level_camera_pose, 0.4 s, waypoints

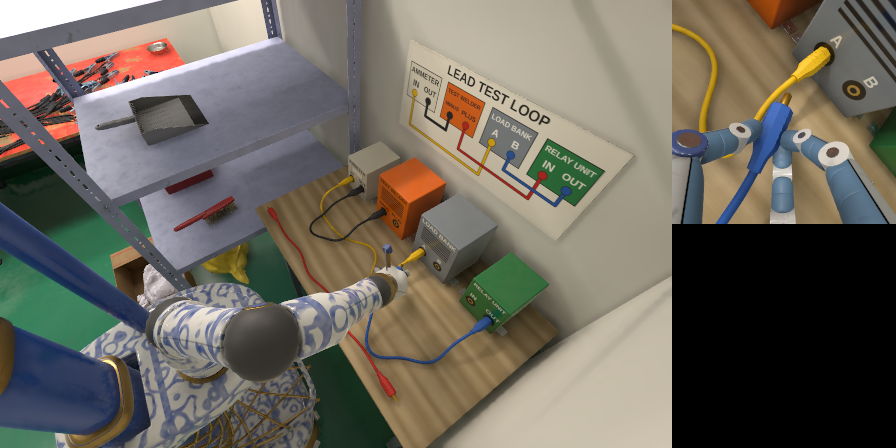R 144 825 424, 36 77 52, 82 1 -58, 10, tips 0 -30 145, 4 1 147, -5 1 147. Base. Camera 1708, -4 79 61, 100 5 0
R536706356536577552582501442010t500500500i500500500m500500500 B500500500

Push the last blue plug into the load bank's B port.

R548709353550577539562500421041t500533482i461478454m540478454
